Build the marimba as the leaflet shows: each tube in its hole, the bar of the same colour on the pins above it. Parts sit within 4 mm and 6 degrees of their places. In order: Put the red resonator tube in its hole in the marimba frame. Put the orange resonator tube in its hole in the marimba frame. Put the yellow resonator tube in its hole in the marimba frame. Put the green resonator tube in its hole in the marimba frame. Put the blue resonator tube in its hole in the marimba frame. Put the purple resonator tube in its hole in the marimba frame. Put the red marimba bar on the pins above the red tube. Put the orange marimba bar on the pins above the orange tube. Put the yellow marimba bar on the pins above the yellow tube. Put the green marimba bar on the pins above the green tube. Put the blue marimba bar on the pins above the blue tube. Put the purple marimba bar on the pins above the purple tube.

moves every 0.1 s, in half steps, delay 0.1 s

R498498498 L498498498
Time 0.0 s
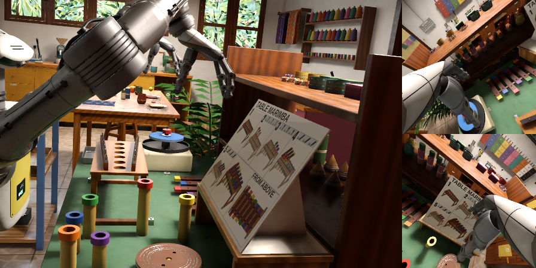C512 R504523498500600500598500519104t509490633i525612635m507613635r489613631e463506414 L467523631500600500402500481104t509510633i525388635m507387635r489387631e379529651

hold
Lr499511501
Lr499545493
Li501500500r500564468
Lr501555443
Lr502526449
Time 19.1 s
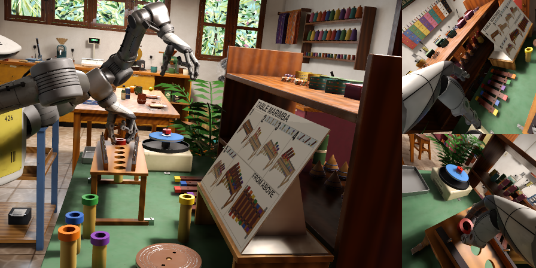C512 R437582601500600502578498563038t514524634i526580636m507577635r489546560e416525493 L482523618500600500405500532104t509510633i526388635m507387635r489457571e415529679

R499444452500510500500t500497500i500502500r500497507
R500456420500512500500i500499500r500499506e479470434
R501470400500512500500r500500504
R502480392498514500500i500499500
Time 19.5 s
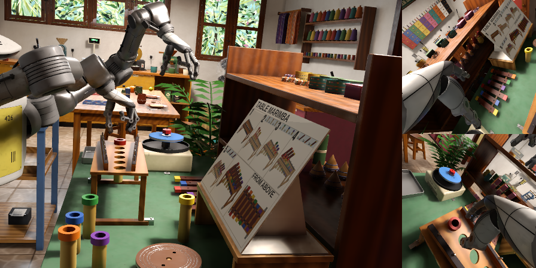C512 R438571592501600503581498558051t513517634i526585636m507584635r489543568e412519484 L482523618500600500405500532104t509510633i526388635m507387635r489457571e415529679

R502486390498514502500r500500502
R502492392498514502500
R502498390498514502500
R502500388498514502500e458502413
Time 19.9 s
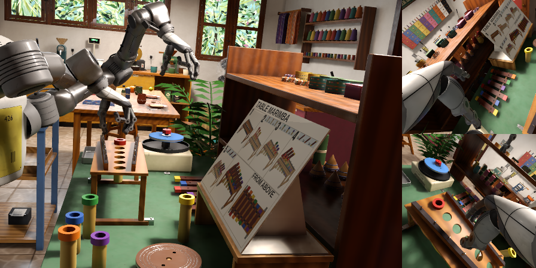C512 R439568568501600503587498550050t513518634i526584636m507584635r489543571e406518464 L482523618500600500405500532104t509510633i526388635m507387635r489457571e415529679

R500502388498514502500
R500502390498514500500
R502504390498514500500
R502504390498514502500
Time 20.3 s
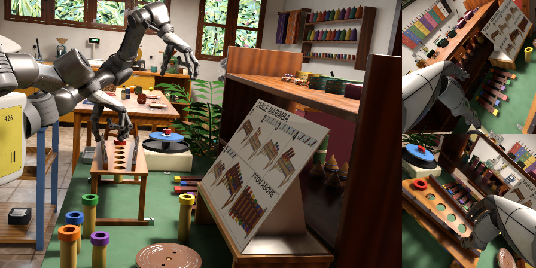C512 R439569543501600502592498540050t513518634i526584636m507584635r489543572e396519444 L482523618500600500405500532104t509510633i526388635m507387635r489457571e415529679

R502504388498516502500
R502502388498516502500e433512433
R502502390498514502500e430512439
R502504390498514500500e430516443
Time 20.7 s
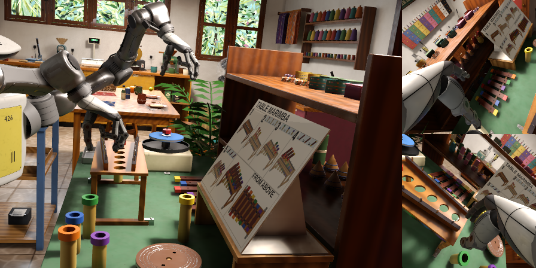C512 R441570519501600502596499529050t513518634i526584636m507584635r489543572e382523427 L482523618500600500405500532104t509510633i526388635m507387635r489457571e415529679

R502504390498514500500
R502506392498514500500
R502508392498514500500
R502510390498514502500
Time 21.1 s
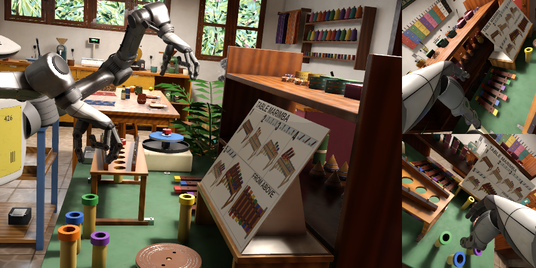C512 R442571495501600501598499519050t513518634i526584636m507584635r489543572e365527415 L482523618500600500405500532104t509510633i526388635m507387635r489457571e415529679

R502512390498514502500
R502514392498514500500
R502514392500514500500e441514480
R501516394500514500500e445510484
